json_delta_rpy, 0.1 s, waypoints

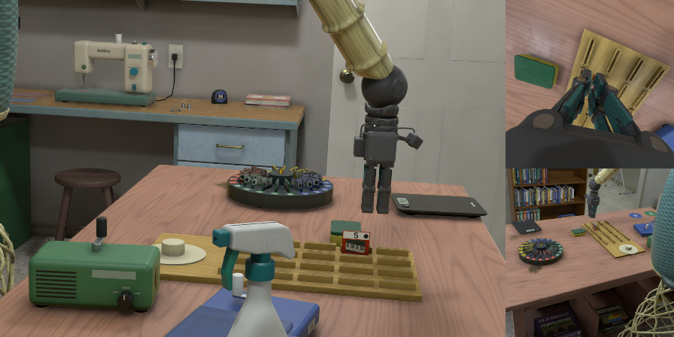R 814 -482 881, 0 1 -100, -44 -90 -1, 8. Base. Camera -16 -1784 1271, 39 90 -21, 92 -39 4

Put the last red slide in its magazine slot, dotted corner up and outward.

{"arm": {"position": {"x": -1.3, "y": -18.4, "z": -5.2}, "rotation": {"roll": -0.4, "pitch": 0.1, "yaw": -3.0}, "grip": 0.08}, "base": {"forward": -0.1, "left": 0.0, "turn_left": 0.0}}
